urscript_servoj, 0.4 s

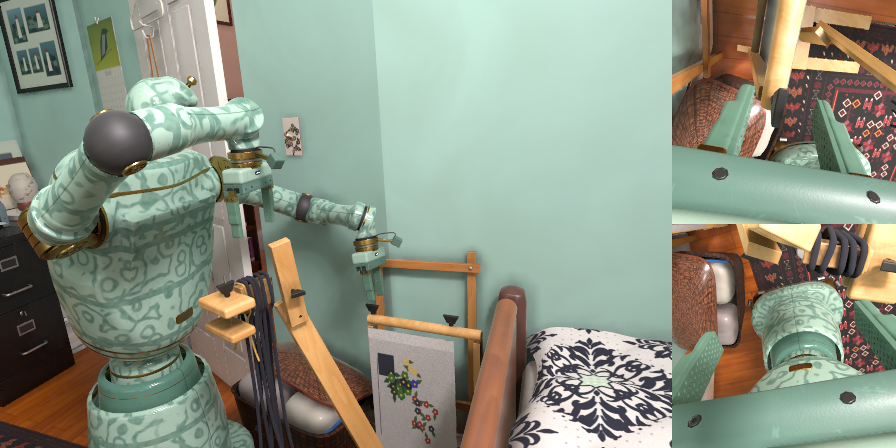R joints 138 17 -90 109 -95 107 -122, 412 -14 989, -1 0 -100, 0 -100 0, 109. L joints 53 57 -42 105 95 -97 59, 545 313 704, 18 -17 -97, -10 -98 15, 48. Torso joints 157. Camera 974 -820 1225, -41 88 -25, 91 40 -9
servoj([2.4024, 0.2904, -1.5768, 1.9070, -1.6497, 1.8748, -2.1326]) # right
rq_move(1) # right
servoj([0.9244, 0.9874, -0.7383, 1.8278, 1.6539, -1.6864, 1.0298]) # left
rq_move(144) # left
set_torso([0.157])

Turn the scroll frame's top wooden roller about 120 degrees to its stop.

servoj([2.4396, 0.2890, -1.5514, 1.9198, -1.6369, 1.8918, -2.1165]) # right
servoj([0.9606, 1.0320, -0.7622, 1.8815, 1.6648, -1.6683, 1.0571]) # left
set_torso([0.139])
